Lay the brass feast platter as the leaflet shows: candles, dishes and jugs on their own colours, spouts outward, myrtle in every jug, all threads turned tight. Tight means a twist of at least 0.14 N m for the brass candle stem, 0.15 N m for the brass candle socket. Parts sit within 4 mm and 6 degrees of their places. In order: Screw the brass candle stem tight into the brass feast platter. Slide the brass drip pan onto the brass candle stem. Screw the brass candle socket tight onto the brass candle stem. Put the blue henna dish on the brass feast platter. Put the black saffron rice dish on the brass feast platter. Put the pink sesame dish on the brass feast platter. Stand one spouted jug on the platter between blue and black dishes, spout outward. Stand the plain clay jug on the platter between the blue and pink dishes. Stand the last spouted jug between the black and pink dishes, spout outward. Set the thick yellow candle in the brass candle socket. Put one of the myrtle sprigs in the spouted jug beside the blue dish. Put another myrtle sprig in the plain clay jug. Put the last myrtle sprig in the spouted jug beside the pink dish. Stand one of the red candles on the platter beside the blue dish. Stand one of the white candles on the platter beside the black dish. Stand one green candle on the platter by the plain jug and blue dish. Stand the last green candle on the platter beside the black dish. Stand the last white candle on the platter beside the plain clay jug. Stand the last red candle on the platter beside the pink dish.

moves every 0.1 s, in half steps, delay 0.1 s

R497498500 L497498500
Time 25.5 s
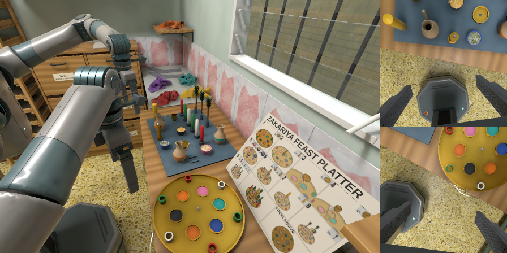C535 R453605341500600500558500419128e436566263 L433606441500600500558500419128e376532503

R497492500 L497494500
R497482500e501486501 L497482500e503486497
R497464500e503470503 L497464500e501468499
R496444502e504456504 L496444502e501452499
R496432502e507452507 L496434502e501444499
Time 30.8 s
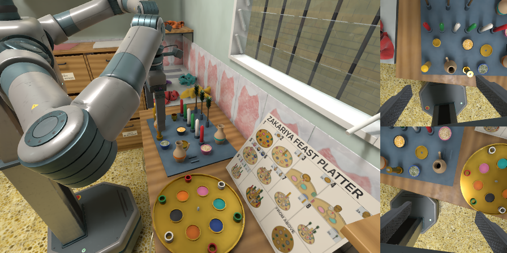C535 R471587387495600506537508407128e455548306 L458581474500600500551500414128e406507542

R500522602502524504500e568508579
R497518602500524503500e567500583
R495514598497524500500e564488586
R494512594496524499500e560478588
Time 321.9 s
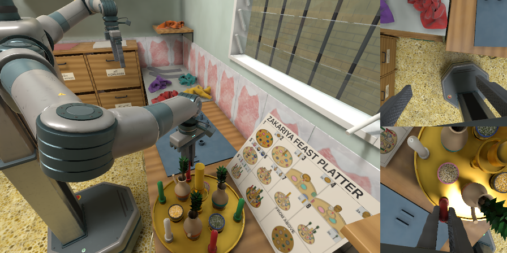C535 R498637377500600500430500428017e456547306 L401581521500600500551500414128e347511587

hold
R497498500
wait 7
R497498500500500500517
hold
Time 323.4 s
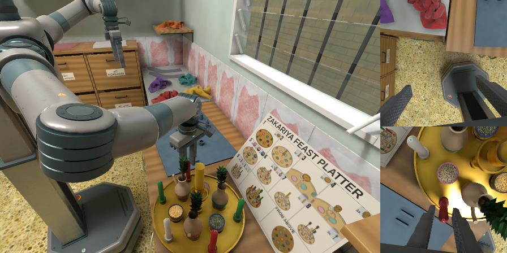C535 R498638377500600500430500428034e456547306 L401581521500600500551500414128e347511587

R497484500
R497466500
R499440501
R499418501
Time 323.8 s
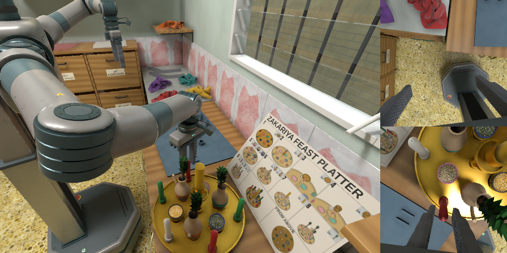C535 R498634377500600500430500428034e455546306 L401581521500600500551500414128e347511587

R496394502
R494376500500500500526
R489364497
R481360493
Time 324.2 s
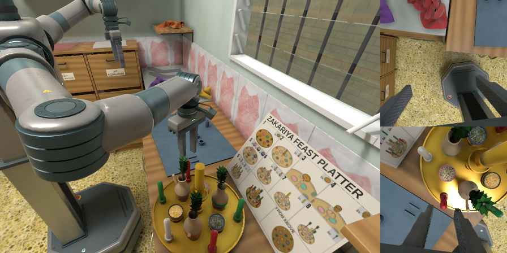C535 R498616377500600500430500428060e453543304 L401581521500600500551500414128e347511587

R466364487
R446376479
R420410465
R397448451
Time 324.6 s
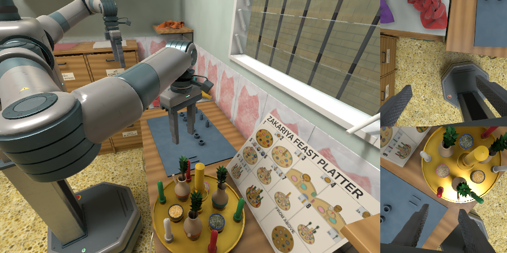C535 R491596374501600500430501428060e449540300 L401581521500600500551500414128e347511587

R387482433
R388504418e392512428
R399516403e374520427 Le501504501
R410520392e363526432
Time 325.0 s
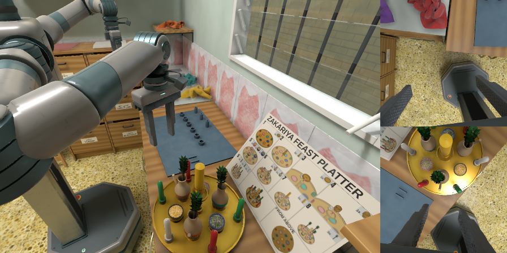C535 R474595362501600500430501428060e432541289 L401581521500600500551500414128e347512587

R421520386
R429522380
R436520376
R439520373
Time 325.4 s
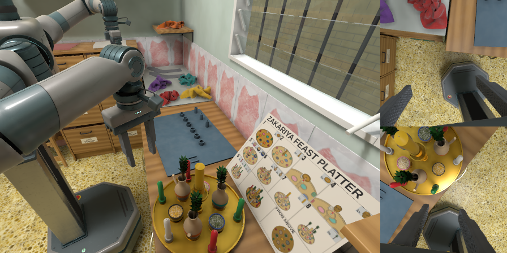C535 R463598344500600501430501428060e408545280 L401581521500600500551500414128e347512587

R443520371
R445520373e355490484
R451516381
R455512396
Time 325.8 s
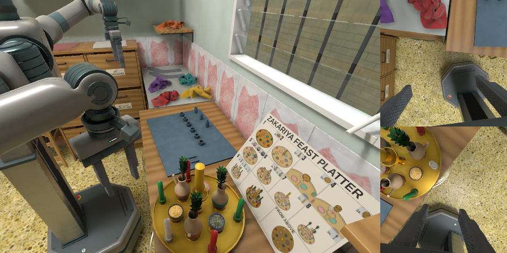C535 R455602326500600501430501428060e390546277 L401581521500600500551500414128e347512587

R464510416
R472508437
R481506457
R487502473
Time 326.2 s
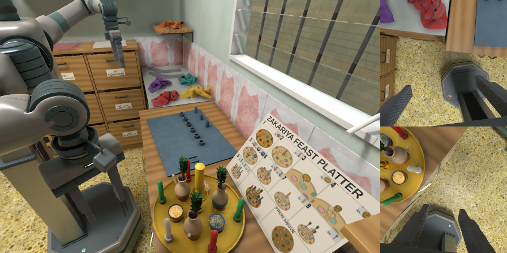C535 R450604312500600500430500428060e373545277 L401581521500600500551500414128e347512587

R493500485
hold
hold
hold
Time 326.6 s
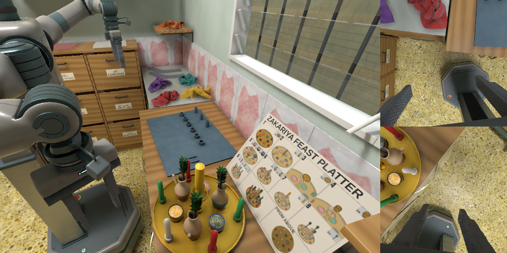C535 R449604310500600500430500428060e371545277 L401581521500600500551500414128e347512587

hold
hold
hold
hold
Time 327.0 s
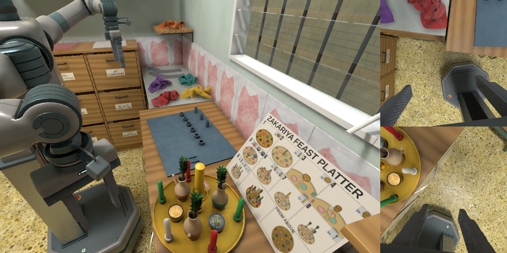C535 R449604310500600500430500428060e371544277 L401581521500600500551500414128e347512587

hold
hold
hold
hold
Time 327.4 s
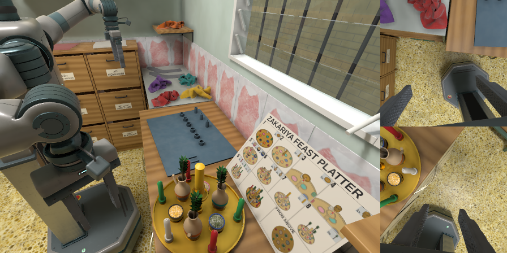C535 R449604310500600500430500428060e371544277 L401581521500600500551500414128e347512587

done
